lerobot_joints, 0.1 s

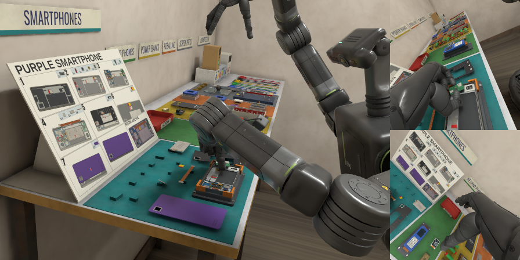R joints 160 23 -85 66 -82 105 -136, 529 -130 341, 0 0 -100, 100 0 0, 96, tips 15 -12 123, 21 106 124, 4 106 125, -13 107 122, -28 104 102. L joints 113 45 -80 89 134 -73 -43, 525 104 28, -17 -22 -96, -3 97 -22, 5, tips 18 -32 107, 18 -59 108, 7 -44 67, -10 -41 60, -22 -41 54. Torso joints 95. Base. Camera 601 900 386, 0 -95 -32, -100 -3 9
{"right_j1.pos": 159.9, "right_j2.pos": 23.2, "right_j3.pos": -85.3, "right_j4.pos": 65.6, "right_j5.pos": -81.9, "right_j6.pos": 104.9, "right_j7.pos": -136.0, "right_grip.pos": 100, "right_thumb_x.pos": 14.9, "right_thumb_y.pos": -12.0, "right_thumb_z.pos": 123.1, "right_index_x.pos": 21.1, "right_index_y.pos": 105.7, "right_index_z.pos": 124.2, "right_middle_x.pos": 3.9, "right_middle_y.pos": 106.3, "right_middle_z.pos": 125.3, "right_ring_x.pos": -12.5, "right_ring_y.pos": 106.7, "right_ring_z.pos": 121.6, "right_little_x.pos": -28.2, "right_little_y.pos": 104.4, "right_little_z.pos": 102.2, "left_j1.pos": 113.1, "left_j2.pos": 44.9, "left_j3.pos": -80.0, "left_j4.pos": 88.7, "left_j5.pos": 134.4, "left_j6.pos": -73.0, "left_j7.pos": -43.1, "left_grip.pos": 5, "left_thumb_x.pos": 18.2, "left_thumb_y.pos": -32.0, "left_thumb_z.pos": 107.0, "left_index_x.pos": 18.1, "left_index_y.pos": -59.1, "left_index_z.pos": 108.4, "left_middle_x.pos": 6.5, "left_middle_y.pos": -44.1, "left_middle_z.pos": 67.0, "left_ring_x.pos": -10.3, "left_ring_y.pos": -41.3, "left_ring_z.pos": 60.1, "left_little_x.pos": -21.5, "left_little_y.pos": -40.5, "left_little_z.pos": 54.1, "t1.pos": 94.7, "forward.pos": 0.0, "left.pos": 0.0, "turn_left.pos": 0.0}

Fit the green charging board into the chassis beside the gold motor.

{"right_j1.pos": 159.8, "right_j2.pos": 23.2, "right_j3.pos": -85.3, "right_j4.pos": 65.6, "right_j5.pos": -81.9, "right_j6.pos": 104.8, "right_j7.pos": -136.0, "right_grip.pos": 100, "right_thumb_x.pos": 14.9, "right_thumb_y.pos": -12.0, "right_thumb_z.pos": 123.1, "right_index_x.pos": 21.1, "right_index_y.pos": 105.6, "right_index_z.pos": 124.3, "right_middle_x.pos": 3.9, "right_middle_y.pos": 106.3, "right_middle_z.pos": 125.3, "right_ring_x.pos": -12.6, "right_ring_y.pos": 106.7, "right_ring_z.pos": 121.6, "right_little_x.pos": -28.2, "right_little_y.pos": 104.3, "right_little_z.pos": 102.2, "left_j1.pos": 113.3, "left_j2.pos": 41.0, "left_j3.pos": -79.9, "left_j4.pos": 83.8, "left_j5.pos": 135.0, "left_j6.pos": -79.5, "left_j7.pos": -47.2, "left_grip.pos": 0, "left_thumb_x.pos": 18.3, "left_thumb_y.pos": -34.9, "left_thumb_z.pos": 105.1, "left_index_x.pos": 18.6, "left_index_y.pos": -55.8, "left_index_z.pos": 107.1, "left_middle_x.pos": 6.5, "left_middle_y.pos": -44.2, "left_middle_z.pos": 66.8, "left_ring_x.pos": -10.5, "left_ring_y.pos": -41.2, "left_ring_z.pos": 59.8, "left_little_x.pos": -21.0, "left_little_y.pos": -40.6, "left_little_z.pos": 54.1, "t1.pos": 94.7, "forward.pos": 0.0, "left.pos": 0.0, "turn_left.pos": 0.0}
